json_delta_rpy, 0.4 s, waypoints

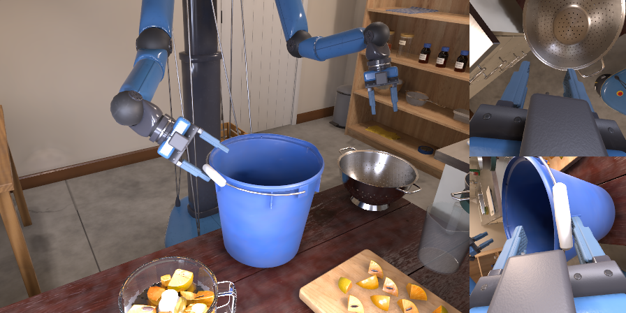R 658 -353 275, 47 68 -56, 3 -64 -77, 67. L 628 262 286, 34 3 -94, -70 -66 -27, 52. Camera 1322 -704 684, -76 46 -46, 51 86 1

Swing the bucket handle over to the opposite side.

{"right": {"position": {"x": -0.9, "y": 6.6, "z": 40.6}, "rotation": {"roll": -1.0, "pitch": -0.2, "yaw": -0.2}, "grip": 0.62}, "left": {"position": {"x": 0.1, "y": 0.3, "z": -0.2}}}
